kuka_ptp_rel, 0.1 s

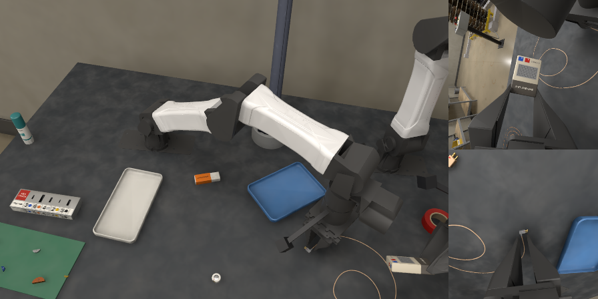R joints 60 60 38 84 84 -80, 325 104 18, -11 3 -99, -65 -76 5, 16. L joints -21 -7 128 26 49 64, 401 278 135, 62 -47 -63, -68 9 -73, 45. Camera 736 -37 757, -66 -8 -75, -12 99 0

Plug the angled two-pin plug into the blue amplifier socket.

R: PTP_REL {A1 0.00, A2 0.00, A3 0.00, A4 0.00, A5 0.19, A6 -0.26}
L: GRIP(35.3)
